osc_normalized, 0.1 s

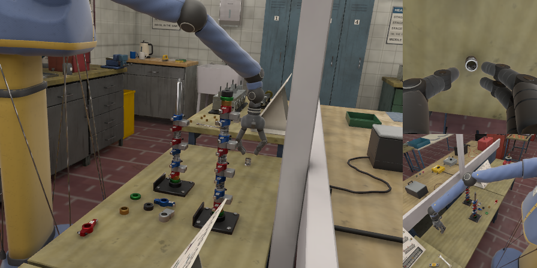R 920 -2 73, 0 0 -100, -98 18 0, 37, tips 0 -30 176, 15 29 178, -15 29 178. Base. Camera 650 -1614 602, 2 96 -28, 100 -1 6

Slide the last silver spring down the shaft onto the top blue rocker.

[-0.004, 0.002, -0.034, 0.000, 0.000, 0.000, 0.52, 0.000, 0.000, 0.000, 0.000, 0.000, 0.000, 0.000, 0.000, 0.000, 0.000, 0.000, 0.000]
